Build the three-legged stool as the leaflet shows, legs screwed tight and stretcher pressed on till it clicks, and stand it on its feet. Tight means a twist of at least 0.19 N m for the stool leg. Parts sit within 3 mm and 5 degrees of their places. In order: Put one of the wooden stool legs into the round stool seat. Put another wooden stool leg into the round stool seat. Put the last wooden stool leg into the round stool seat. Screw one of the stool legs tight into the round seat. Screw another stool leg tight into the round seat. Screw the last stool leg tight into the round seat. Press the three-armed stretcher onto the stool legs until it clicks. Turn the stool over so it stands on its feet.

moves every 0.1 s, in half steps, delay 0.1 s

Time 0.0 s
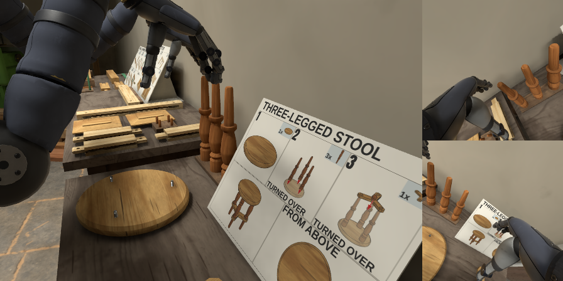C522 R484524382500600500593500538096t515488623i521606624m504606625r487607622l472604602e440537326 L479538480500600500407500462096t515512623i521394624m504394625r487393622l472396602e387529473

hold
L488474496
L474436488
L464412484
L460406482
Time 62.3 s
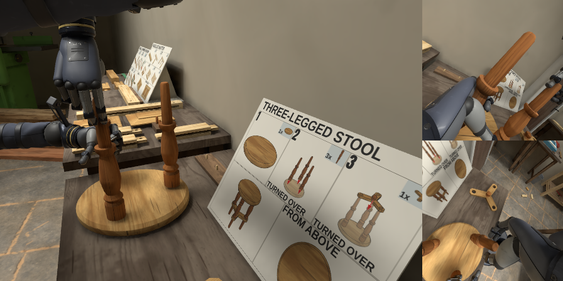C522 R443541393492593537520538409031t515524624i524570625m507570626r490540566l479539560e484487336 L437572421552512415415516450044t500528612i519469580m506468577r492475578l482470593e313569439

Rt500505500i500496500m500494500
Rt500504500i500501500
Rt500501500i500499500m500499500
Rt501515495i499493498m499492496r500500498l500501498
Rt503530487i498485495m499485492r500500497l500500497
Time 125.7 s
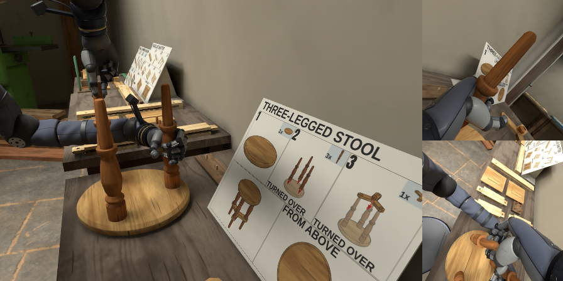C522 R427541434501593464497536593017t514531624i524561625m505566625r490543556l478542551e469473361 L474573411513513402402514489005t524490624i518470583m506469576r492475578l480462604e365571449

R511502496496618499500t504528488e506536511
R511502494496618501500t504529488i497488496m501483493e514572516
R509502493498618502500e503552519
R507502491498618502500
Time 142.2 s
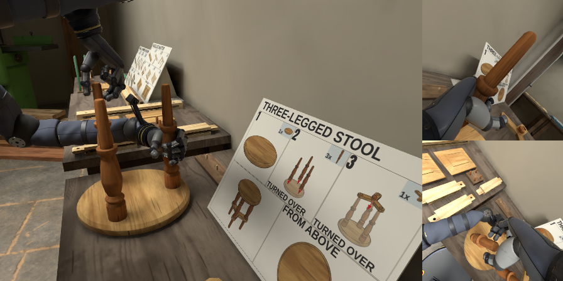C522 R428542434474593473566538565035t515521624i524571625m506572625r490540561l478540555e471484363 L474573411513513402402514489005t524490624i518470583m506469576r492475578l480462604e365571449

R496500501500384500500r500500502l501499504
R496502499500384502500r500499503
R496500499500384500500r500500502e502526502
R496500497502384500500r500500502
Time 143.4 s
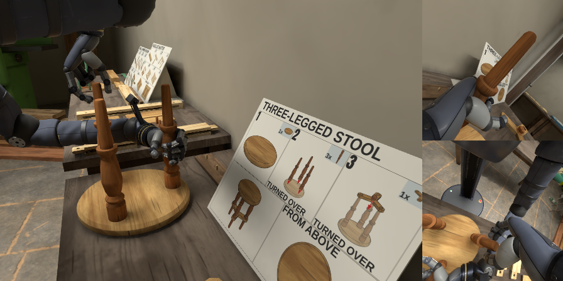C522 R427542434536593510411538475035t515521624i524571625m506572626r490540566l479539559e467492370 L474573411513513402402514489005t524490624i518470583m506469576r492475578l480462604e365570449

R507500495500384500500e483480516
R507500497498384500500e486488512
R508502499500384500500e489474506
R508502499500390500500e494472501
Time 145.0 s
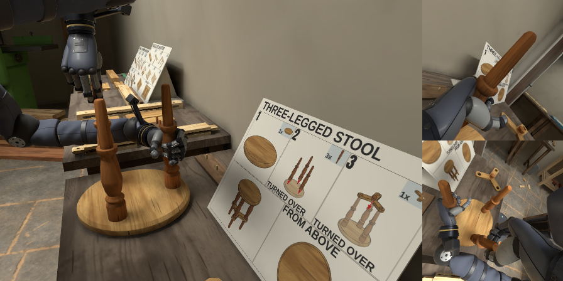C522 R428542433496593537511537408021t515528625i524564625m506565626r490540566l479539559e463485372 L474573411513513402402514489005t524490624i518470583m506469576r492475578l480462604e365570449

R502502500500506500500t503533485i497484494m499483491l501500497
R500500500502544500500t503530487i498486495m499483492r500500497l501500497
R498500502502590500500t504533485i497485495m499481491r500500497e502502498
R495500503502612500500t505536482i498484494m500479490l500500498
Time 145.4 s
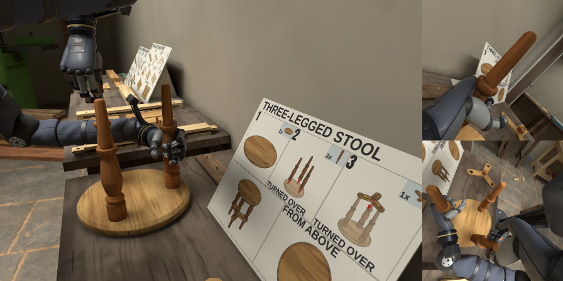C522 R428542433505593537490537408017t515531624i524562624m505566625r490540562l479539556e463486373 L474573411513513402402514489005t524490624i518470583m506469576r492475578l480462604e365570449

R495500503502616500500t506538480i497483493m500477489r500500497l500500498e510498489
R495500505502618500500t505537481l500500498
R499500506502618500500t505534483i497485494m499479490r500500497l500501498e515488482
R499500506502618498500t504531486i497487495m499482492l500501498
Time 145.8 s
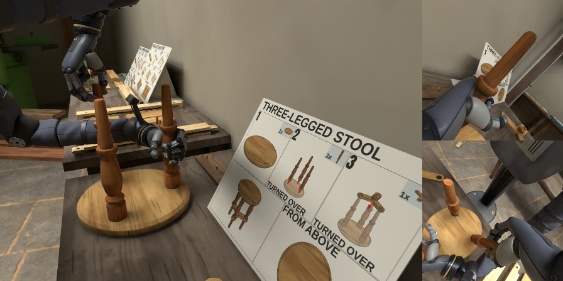C522 R428542434531593519422536448017t515532623i524561624m506566625r491540559l479539554e464486371 L474573411513513402402514489005t524490624i518470583m506469576r492475578l480462604e365571449

R501500508503618496500t503528488i497488496r499501498l500501498e519500479
R501502508502618498500t503526489i497489496e520498477
R505502509502618498500t502525490m502483493l500501499e516482476
R507502509501616496500i498490497m502484493r500501499e513486480
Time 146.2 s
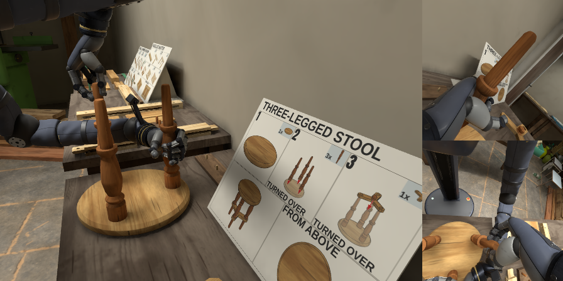C522 R427542433534593488411536528017t516532623i524562624m504565625r490541557l479540552e468485367 L474573411513513402402514489005t524490624i518470583m506469576r492475578l480462604e365571449

R507502507501618496500t502524491l500501499
R509502505500618498500t502524491m500484493r500502499
R510502503498618498500t502523491i498491497
R512502502498618500500m500485493e484446496
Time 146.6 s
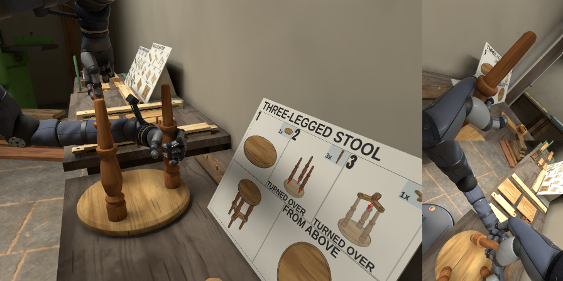C522 R428542434513593466465536586017t515531624i524561624m506566626r490542556l478542551e471480362 L474573411513513402402514489005t524490624i518470583m506469576r492475578l480462604e365571449

R512502500498618500500e488464498
R510502498496618499500t502526490i497490497m500484493e495498505
R510502498496618499500t502527489i497489496m500483492e506544513
R509502495498618500500e507570521
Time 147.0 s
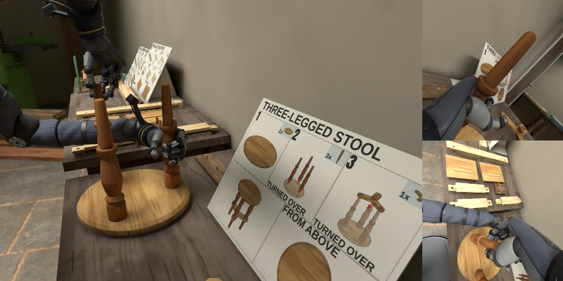C522 R428542434482593468544537582017t516531624i524562625m506566626r490543556l478542551e469474361 L474573411512513402402514490005t524490624i518470583m506469576r492475578l480462604e366571449

R509502493498620502500e499548520
R507502493498620502500e487516522
R505502493498618502500e483500522
R503500492498618502500e480498523
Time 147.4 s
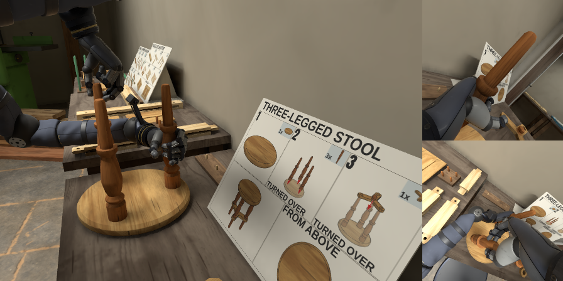C522 R428542434464593495592536517017t515531624i524561624m506566625r490543556l478542551e469483365 L474573411513513402402514489005t524490624i518470583m506469576r492475578l480462604e366571449

R503502492497612504500e479488521
R503502494497574504500
R503500496500528502500
R502500498
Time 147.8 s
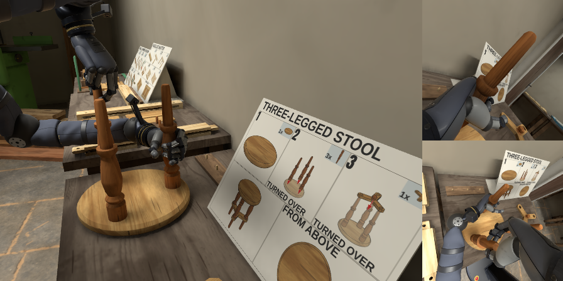C522 R428542434468593517583536457017t515531624i524561624m506565625r490543556l478542551e465481369 L474573411512513402402514490005t524490624i518470583m506469576r492475578l480462604e366571449

hold
Rt502522492i498492497m500486494
R502500498499494504500t501509498i499497499m500495498
R502500500499484504500t500499500i500501500m500501500
R504500503502446502500t500498500i500502500m500502500
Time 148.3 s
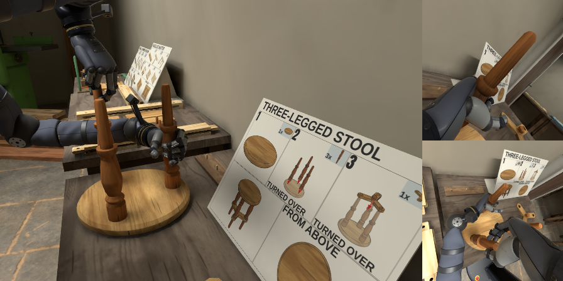C522 R428542434468593517583536458018t515531624i524561624m506565625r490543556l478542551e465481370 L474573411513513402402514489005t524490624i518470583m506469576r492475578l480462604e366571449

R503502505502406502500t500497500i500503500m500504500
R501502506500386502500t499497500i500504500m500505500e519502479
R499500506500382502500t499493500i500507501m500505500r500498503l500499501
R497500506502382500500i500507501m500503500r500498506l501498505
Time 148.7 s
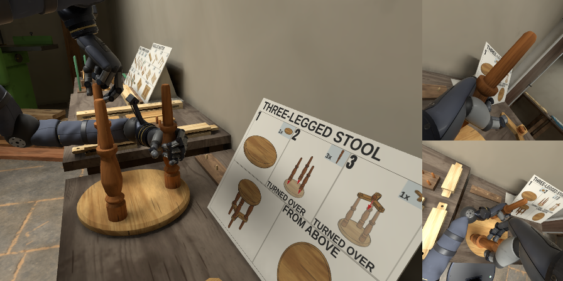C522 R428542434463593495592537511025t515527624i524564624m506569625r490543556l478542551e468482366 L474573411513513402402514489005t524490624i518470583m506469576r492475578l480462604e365571449

R497500506502384500500t500496500r500499505l500499504e519514479
R497500506500384500500i499502500r500500503l500499503
R495500503500384500500r500500502l501498503
R496502501500384502500r500500502l501498503
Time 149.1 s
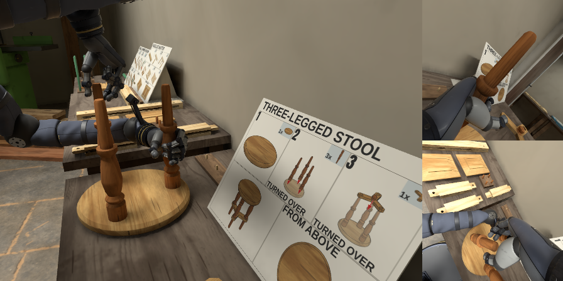C522 R428542434480593468550537578035t515521624i524571625m506572625r490541561l478540555e471485363 L474573411513513402402514489005t524490624i518470583m506469576r492475578l480462604e365571449

R496502499500384502500i500501500r500500502e507526497
R496500499502384500500r500500502
R496500497502384500500r500500502l500501501
R496502497500382500500r500500502e492510511
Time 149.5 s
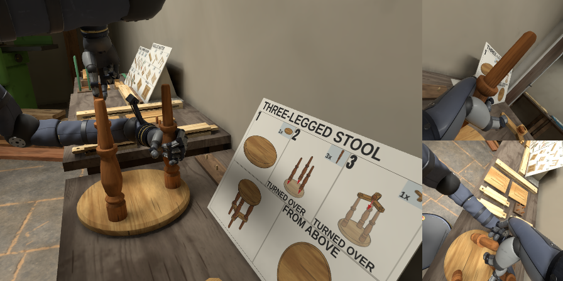C522 R428542434511593464472538588035t515521624i524572625m506572625r490541564l479538558e472491362 L474573411513513402402514489005t524490624i518470583m506469576r492475578l480462604e365570449

R499502496500382500500l500501501e487496516
R499500496500384500500l500500501
R501500494500384500500e482510524
R501500494500384500500e481488521
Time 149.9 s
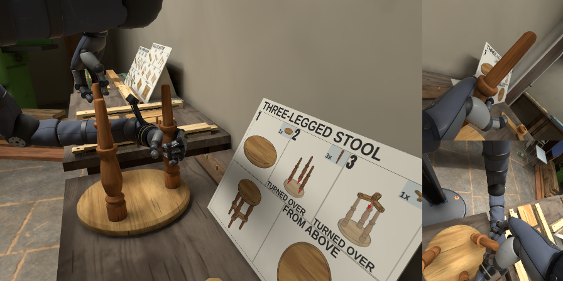C522 R428542434535593486414538535035t515521624i524572625m506572625r490541565l479539559e470493366 L474573411513513402402514489005t524490624i518470583m506469576r492475578l480462604e366570449

R503500494500384500500
R505500495500384500500e483494518
R507502495500384500500e483480516
R507502497500384500500e484476514
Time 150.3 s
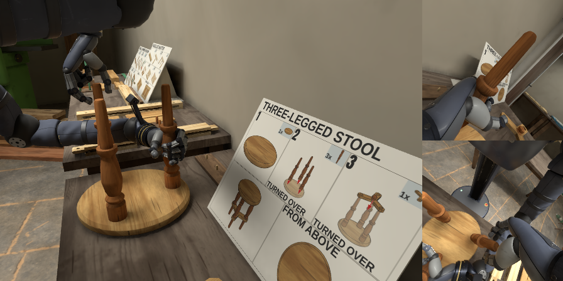C522 R428542434533593518418538457035t515521624i524572625m506572625r490541566l478539559e466492370 L474573411513513402402514489005t524490624i518470583m506469576r492475578l480462604e366571449

R507500497498384500500
R509500497498382500500e491496509
R508502499500388500500e495496505
R506502501500428500500e498494502
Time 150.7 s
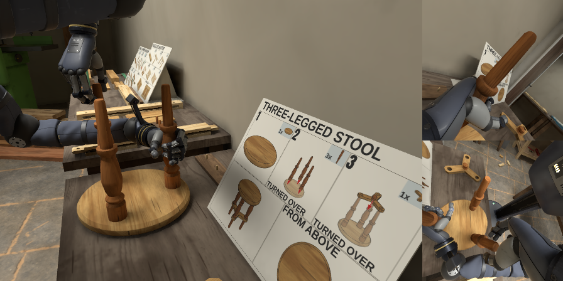C522 R428542433508593537482538409035t515521624i524572625m506572625r490541566l478539559e464489372 L474573411513513402402514489005t524490624i518470583m506469576r492475578l480462604e365571449

R502500500
R502500500500496500500
hold
hold
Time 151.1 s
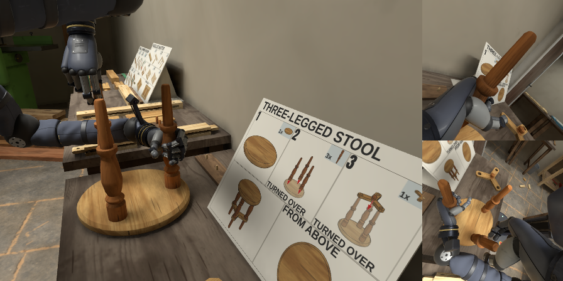C522 R428542433496593537512538408035t515521624i524572625m506572625r490541566l478539559e464488372 L474573411513513402402514489005t524490624i518470583m506469576r492475578l480462604e365571449

Rt500503500i500497500m500497500
Rt500510500i500490500m500495500
hold
Rt500504500i500495500m500495500
Rt500498500i500497500m500495500
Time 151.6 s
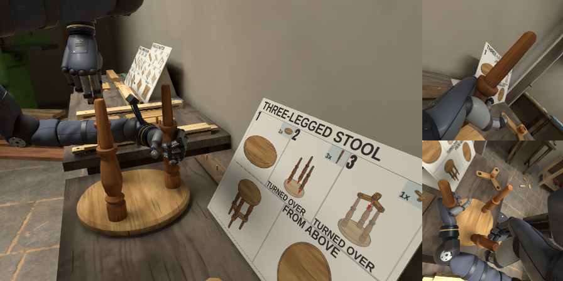C522 R428542433496593537511538408023t515528624i524565625m506568625r490541566l478539559e464488372 L474573411513513402402514489005t524490624i518470583m506469576r492475578l480462604e365571449

Rt500499500i500499500m501500500
Rt502517495i499491498m500494497r500500499l501501499
Rt504536485i497483493m499485492r500500497l501501498
R502500502500506500500t505539481i497480491m499482491l501501497
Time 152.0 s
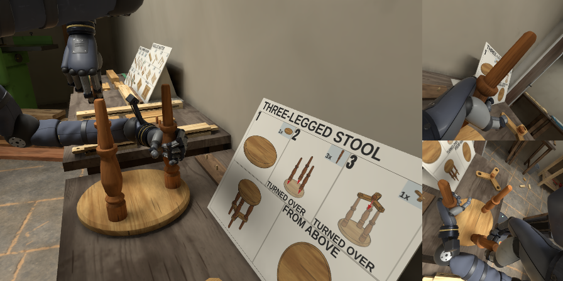C522 R428542433496593537511538408019t515530624i524562625m506565625r490541565l479539559e464488372 L474573411513513402402514489005t524490624i518470583m506469576r492475578l480462604e365571449

R498500502500544500500t504532486i497484494m499484493r500500497
R496500501500588500500t505536483i497483493m499481491r500500497l500500498
R493500503502610500500t506538481i496483493m499479490l500500498e505504497
R493500503504616501500i497482493m500478490r500500497l500500498
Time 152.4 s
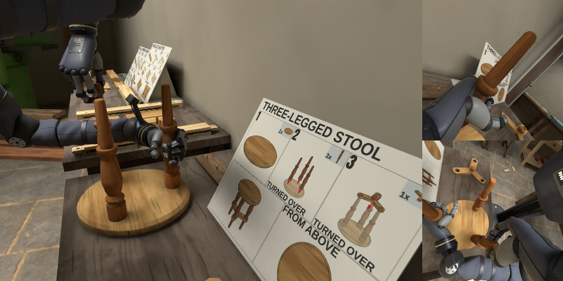C522 R428542433512593534471536411017t514531623i524561625m505566625r490541561l479540556e463489373 L474573411513513402402514489005t524490624i518470583m506469576r492475578l480462604e365571449

R495500505504616501500t506535484i497483494m500480491l500501498e515494484
R497500508504616501500t506532486i497485495m499481492r500501497l500501498
R499500508502616498500t506529488i497488495m498484493l500501498e517488478
R500502510502618498500t506525491i498489496m500487495r500501497l500501498e518482476
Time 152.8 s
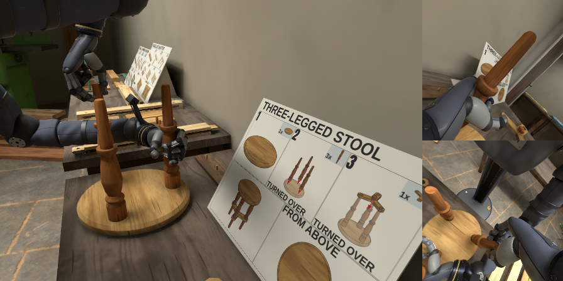C522 R428542433534593512414537465017t513531624i523560625m506566625r490541558l479541553e466489370 L474573411513513402402514489005t524490624i518470583m506469576r492475578l480462604e365571449

R502502510502618498500t505522492i498490496m500488495l500501498e518478474
R504502511503616496500t505521493i498491497m500487495r499501498
R507502509503616496500t504520493e516486476
R509500507502616498500t504522493
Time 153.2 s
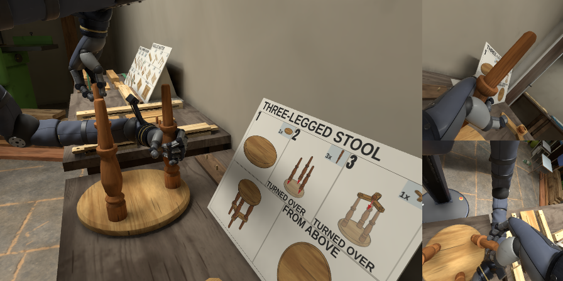C522 R427542434532593481419537544018t514531624i524561625m506566625r490542556l478542551e469485366 L474573411513513402402514489005t524490624i518470583m506469576r492475578l480462604e366571449

R511500506500616498500t504525491i498489496m499486494r500501500
R512502504498616498500t505524491
R512502502498618498500t505526490i498488496m499485494e492448489
R514502500498618498500t505525490e484450498
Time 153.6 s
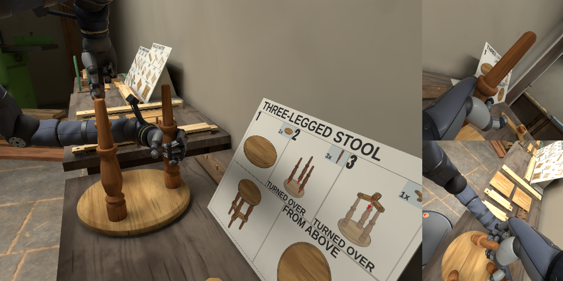C522 R427542434506593464482537591017t514531624i524561625m506566625r490543556l478542551e471479362 L474573411512513402402514490005t524490624i518470583m506469576r492475578l480462604e366571449

R512502498498616498500e493488503
R511502496498610498500e504534511
R511502496496574499500e506542511
R507502497496530499500t505524491i498489496
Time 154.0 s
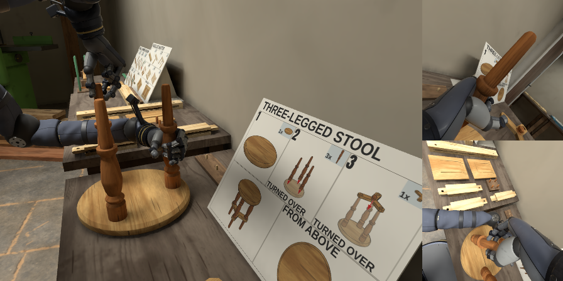C522 R428542434478593471554536576017t513531624i524560625m505566625r490543556l478542551e470477362 L474573411512513402402514490005t524490624i518470583m506469576r492475578l480462604e366570449

R507502497t507523492i497490496m500486494
Rt507522493i497491497m500487495
Rt507519493i498492497
Rt507516495i498498499m500490496
Rt505499502i500513504m500501500r500495510l501497503
Rt501476503i499527503m500515502r499499540l503493521
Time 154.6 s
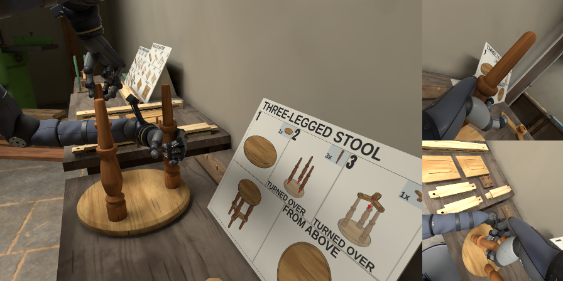C522 R428542434476593472559537572017t513531624i525561625m506566625r490543556l478542551e470479362 L474573411512513402402514490005t524490624i518470583m506469576r492475578l480462604e366570449

Rt499464500i499536500m499531502r496535564l501508548
R500500502t500461497i498527498m498536500r497564555l495545553
Rt501475496i497518497m498526499r499561528l491568531
R500500500i498510497m499514498l493556505
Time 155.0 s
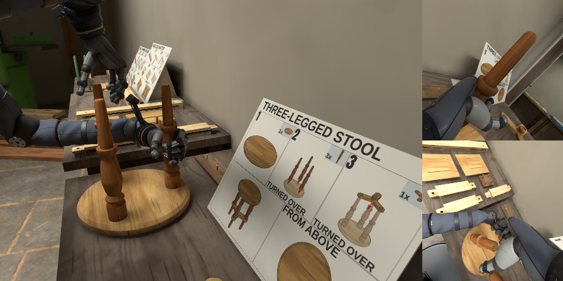C522 R428542434476593471559537572088t514495625i523598627m504597627r487582623l477561606e470479362 L474573411513513402402514489005t524490624i518470583m506469576r492475578l480462604e366571449

Rr501514498l498523496
Rr500508498l500506497
R502490500500492500500t500512502i500495500m500494500r500497499l500488505
R500460502500470500500t500517502i500490500m500488500r500490499l500496502
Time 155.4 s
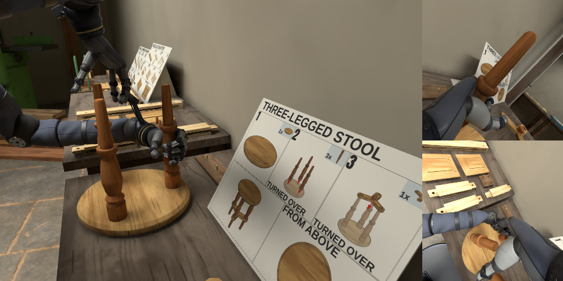C522 R428542434477593471558537572096t515488623i521602626m504606625r488606622l473600604e470479363 L474573411512513402402514489005t524490624i518470583m506469576r492475578l480462604e366570449

R500436500500454500500t500516501m500488500r500489500l500492504
R503428496500448500500t500511500m500488500r500489500l500495502
R511436483504450501500t500503500i500494499m500490500r500495500l500494502
R526456461512458500500t500503500i500497500m500495500r500495500
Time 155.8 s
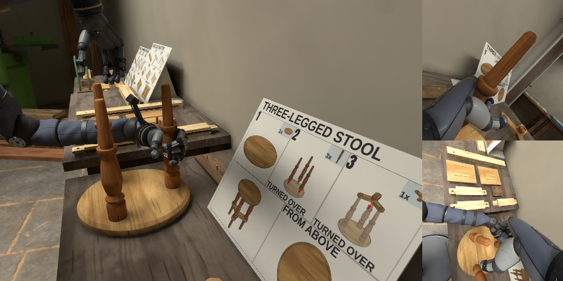C522 R429528433488593465531537588070t515506625i521591626m504591625r488592622l472590609e470476361 L474573411512513402402514489005t524490624i518470583m506469576r492475578l480462604e366570449

R542474438518466501500i500496500m500496500r500495500e550504412
R552484421522470501500i499500500m500499500
R558488412524472500500t501517499i500492500m500495500
R560490410524472500500t500502500i500499500m500499500
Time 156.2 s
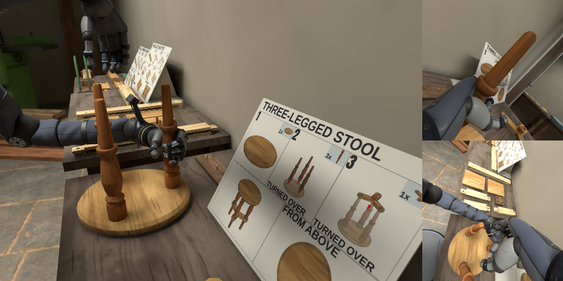C522 R438523419496597477507523597064t515508625i521587626m504586625r488586622l472588609e480477342 L474573411512513402402514489005t524490624i518470583m506469576r492475578l480462604e366571449

R560492410524472502500t500498500i500499500
R563496406524472502500e513546346
R560508414519476505500
R548526437511484522500
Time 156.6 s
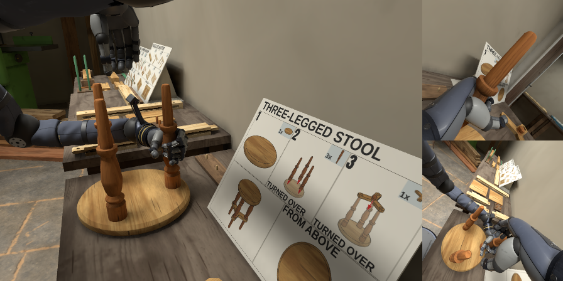C522 R451521400499600496486504599061t515509625i521585626m504585625r488586622l472588609e487487310 L474573411513513402402514489005t524490624i518470583m506469576r492475578l480462604e365571449

R538544465502490537500
R528554490495492546500
R520560501492494551500
R516564504492496551500
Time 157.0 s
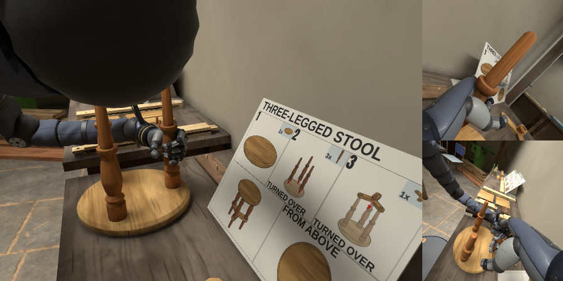C522 R456531393472596496478497598061t515509625i521585626m504585625r488586622l472588609e485500294 L474573411512513402402514489005t524490624i518470583m506469576r492475578l480462604e366571449

R514566498492498551500
R516570486492498551500
R520574477492496551500e486560496
R524580465492496551500e484556496
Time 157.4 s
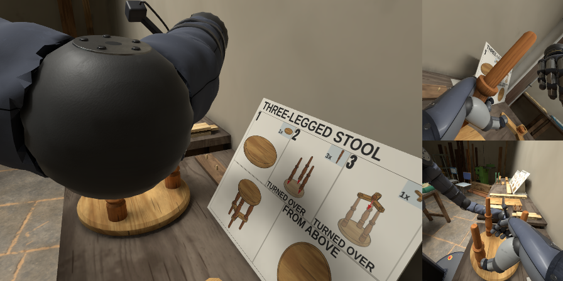C522 R458545391437577491478494597061t515509625i521585626m504585625r488586622l472588609e484515295 L474573411513513402402514489005t524490624i518470583m506469576r492475578l480462604e366571449

R524584461492496551500
R522584465492496551500
R517576482494496552500
R508562511492496549500
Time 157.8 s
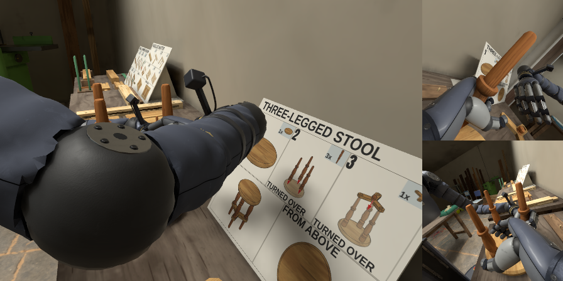C522 R462561383413547486478490597061t515509625i521585626m504585625r488586622l472588609e480528296 L474573411513513402402514489005t524490624i518470583m506469576r492475578l480462604e366571449

R495546544493496545500e475574583
R480528576494496538500e465578600
R476516579496498528500e464562594
R487506549498498514500r499503500e478530553
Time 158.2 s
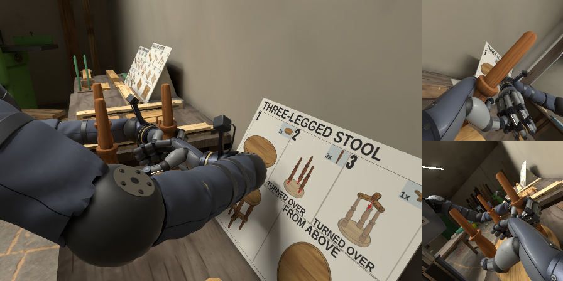C522 R460569393403516482480487597061t515509625i521585626m504585625r489576622l472588609e474544312 L474573412512513402402514490010t522495624i518470583m506469577r492475579l480461604e365571449

R492500525499498504500r498513501 Lt504489500i501499494
Rr498519501 Lt506483500
Rr497522501 Lt507480499l501502499
R484498514r497525500 Lt507478498i500498495
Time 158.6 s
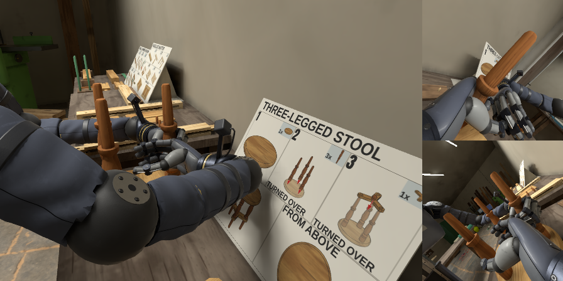C522 R459569396402512483482487597062t515508625i521585626m504585625r489568621l472588609e472548317 L473573412511514401401514491014t519497623i519469578m506469577r492475579l480461604e366570450

R454502509r496527500 L503506490t508478498i500497495l501502499
R424506505r496530499 Lt508474497i500497495r499501492l501501499
R403510499r496530498
R389512497r496529497e478522472 Lt506467498i501497495
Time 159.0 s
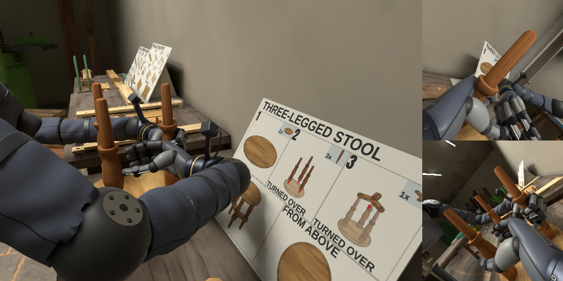C522 R452570395402513486485488598062t515508625i521585626m504585625r488577622l472588609e470550312 L472573413508514401401514494027t521509622i519466574m506469577r492474579l480462604e366570450

R387510497r496527495e480520483 Lt504468499
R417508489r500500499 Lt498501500i500498495l502502499
R444506485r502486502 Lt495513501i500498495m500498494l504502498
R465504489 L501506492t494514502i500498496m500498495r499500493
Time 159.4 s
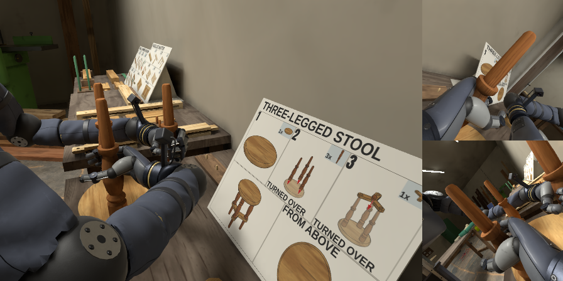C522 R431572393402512482481487597062t515508625i521585626m504585625r485601619l472588609e466554305 L474573412511513402402515491002t524484621i520465572m506469576r492475578l480462604e366570449

Rr502489502 Lt496507500r499500494l503501499
hold
hold
Rr500499500 Ll502502499
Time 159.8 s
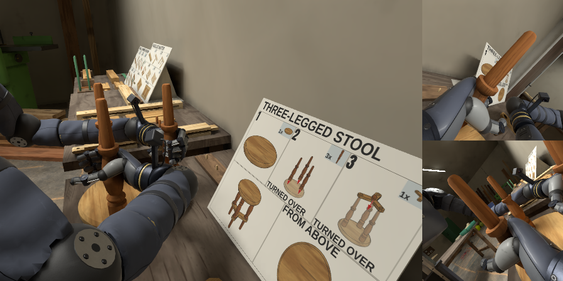C522 R428573393402512481480487597062t515508625i521585626m504585625r488586622l472588609e464555303 L474573412512513402402515490012t520494622i520465572m506469576r492475578l481463603e366570449

L499506492
Ll503502498
R498498498
L499506492
R498500498
L499506494
hold
Rt500493500i500496500m500496500r500496500l500498500
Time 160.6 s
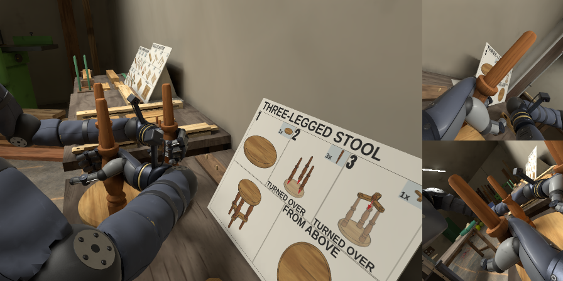C522 R428573392402512481480487597062t515508625i521585626m504585625r487586622l472588609e464555303 L474573412512513402402515490012t520494622i520465572m506469576r492475578l481464603e366570449

Ri500484500m500486501r500484500l497490502
Ri502485500m499485500r498483499l498480502
Ri502479496m500480494r499480496l499480501
Ri501480495m501481493r501481494l502481499
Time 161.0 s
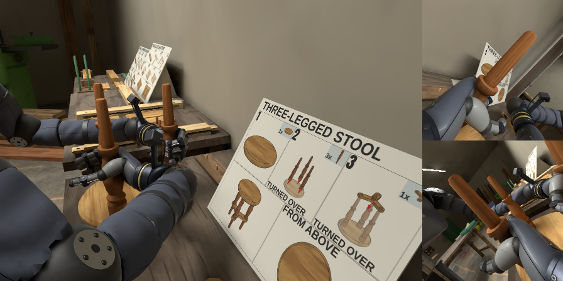C522 R428573392403512481480487597055t515502625i522571626m503572626r486571621l470574611e464555303 L474573412512513402402515490012t520494622i520465572m506469576r492475578l481464603e366570449

Ri499480493m502481491r502482492l505483497
Ri498482492m501483490r502483491l506484495
Ri498483490m500484489r502484490l507484494
Ri498484489m500485488r502485488l506485492
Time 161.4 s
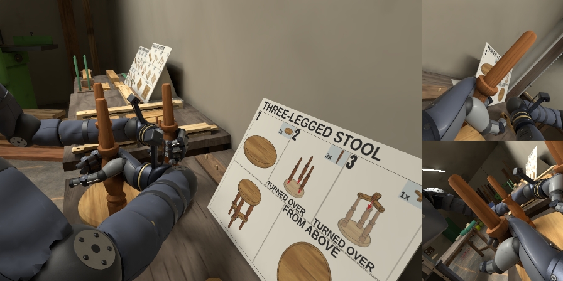C522 R428573392403512481480487597031t515501625i521547617m505549614r488548612l475552607e464555303 L474573412512513402402515490012t520494622i520465572m506469576r492475578l481464603e366570449

Ri499488490m500487487r502487487l506486491
Ri499493492m500488486r502488486l505487490
Ri499496494m501490485r502490486l505489490
Ri499498494m501493486r501491485l504489488
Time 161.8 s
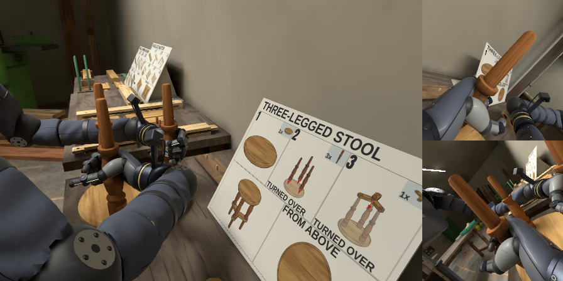C522 R428573392403512481480487597016t515501625i519532605m505532598r491531596l481535597e464555303 L474573412512513402402515490012t520494622i520465572m506469576r492475578l481464603e366570449

Ri500498494m500497489r501494487l503490487 L499506492
Ri500499495m500500492r500497489l503491487
Rt499500499i500499494m500501493r500500492l504493487
Rt499503498i500499494m500502493r500501493l505495489
